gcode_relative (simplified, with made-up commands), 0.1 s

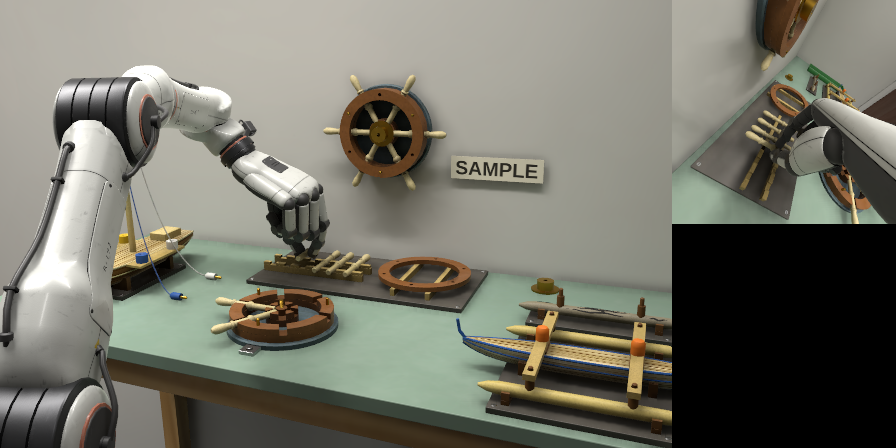R 734 54 53, 11 -5 -99, 0 -100 5, 0, tips 31 60 176, 31 86 178, 8 51 103, -13 47 96, -28 48 88. Base. Camera -350 -477 436, 89 38 -27, 38 -92 -3

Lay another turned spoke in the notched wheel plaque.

G91 G1 X-6.9 Y-1.8 Z7.6 A0.3 B0.4 C5.9 S0.0
